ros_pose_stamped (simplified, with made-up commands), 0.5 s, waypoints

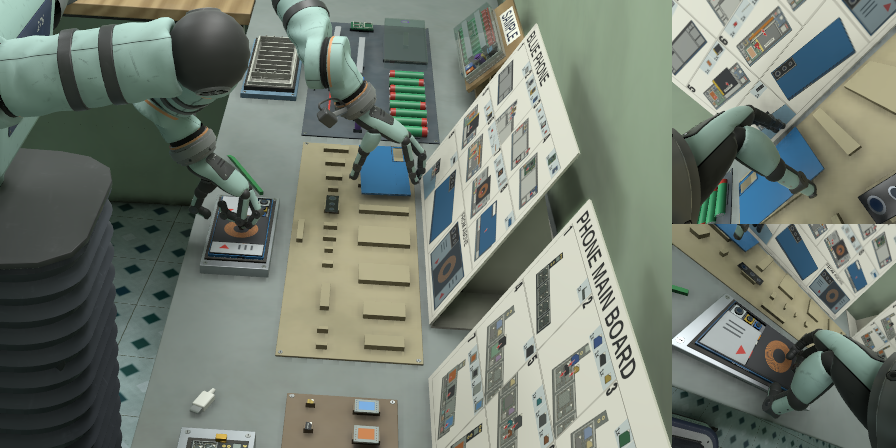R 363 -9 30, -12 3 -99, 97 -23 -12, 26, tips 13 13 91, 13 66 91, 5 37 63. L 593 158 36, 1 0 -100, -100 -4 -1, 81, tips 12 10 103, 17 -84 106, 4 -89 105. Base. Camera 530 -1356 853, -1 86 -52, 100 4 5
right_pose: {position: {x: 0.3634, y: -0.0088, z: 0.0303}, orientation: {x: -0.784, y: -0.618, z: 0.037, w: 0.048}}
right_gripper: {position: 0.0257}
right_thumb: {thumb_x: 0.0133, thumb_y: 0.0131, thumb_z: 0.0906}
right_index: {index_x: 0.0132, index_y: 0.0661, index_z: 0.0915}
right_middle: {middle_x: 0.0052, middle_y: 0.0368, middle_z: 0.0627}
left_pose: {position: {x: 0.5932, y: 0.1583, z: 0.0360}, orientation: {x: -0.722, y: 0.692, z: -0.001, w: 0.003}}
left_gripper: {position: 0.0806}
left_thumb: {thumb_x: 0.0125, thumb_y: 0.0096, thumb_z: 0.1034}
left_index: {index_x: 0.0173, index_y: -0.0842, index_z: 0.1058}
left_middle: {middle_x: 0.0037, middle_y: -0.0886, middle_z: 0.1052}
base: {forward: 0.0000, left: 0.0000, turn_left: 0.000}

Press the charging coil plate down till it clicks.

right_pose: {position: {x: 0.3596, y: -0.0006, z: 0.0227}, orientation: {x: -0.783, y: -0.618, z: 0.041, w: 0.055}}
right_gripper: {position: 0.0254}
right_thumb: {thumb_x: 0.0133, thumb_y: 0.0127, thumb_z: 0.0900}
right_middle: {middle_x: 0.0060, middle_y: 0.0368, middle_z: 0.0622}
left_pose: {position: {x: 0.5932, y: 0.1582, z: 0.0360}, orientation: {x: -0.722, y: 0.692, z: -0.001, w: 0.003}}
left_gripper: {position: 0.0801}
left_index: {index_x: 0.0175, index_y: -0.0876, index_z: 0.1041}
left_middle: {middle_x: 0.0037, middle_y: -0.0893, middle_z: 0.1054}
